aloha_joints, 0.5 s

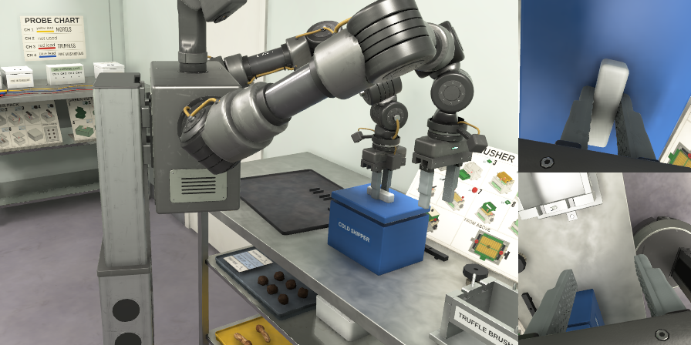R joints 137 42 -127 109 -76 30 39, 482 -348 292, 0 0 -100, -93 -36 0, 56. L joints 111 -4 -114 84 -67 24 110, 524 -10 171, 0 0 -100, 93 36 0, 21. Torso joints 760. Base. Camera -44 -1225 666, 19 93 -32, 98 -19 3
[1.945, -0.076, -1.983, 1.468, -1.164, 0.418, 1.922, 0.19, 2.388, 0.734, -2.223, 1.908, -1.333, 0.527, 0.673, 0.51, 0.760, 0.000, 0.000, 0.000]

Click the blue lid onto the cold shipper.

[1.905, -0.081, -1.999, 1.455, -1.150, 0.386, 1.915, 0.00, 2.384, 0.730, -2.225, 1.898, -1.332, 0.528, 0.666, 0.51, 0.760, 0.000, 0.000, 0.000]
